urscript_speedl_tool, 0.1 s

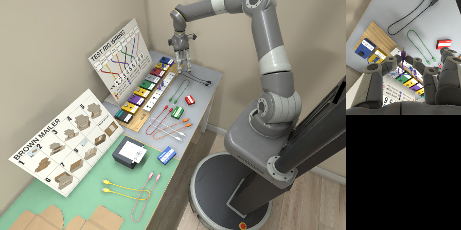R 41 812 990, 1 100 -2, 30 -2 -96, 7, tips 0 -16 176, 30 100 174, 0 14 178, -30 101 174. Base. Camera 1777, 0 82 58, 100 0 0

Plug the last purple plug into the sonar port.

speedl(in_tool([-0.024, -0.058, 0.180, 0.03, -0.01, -0.07]), a=5)
rq_move(255)
set_thumb([0.000, 0.000, 0.000])
set_index([0.000, 0.000, 0.000])
set_middle([0.000, 0.000, 0.000])
set_ring([0.000, 0.000, 0.000])
set_base([0.000, 0.000, 0.00])
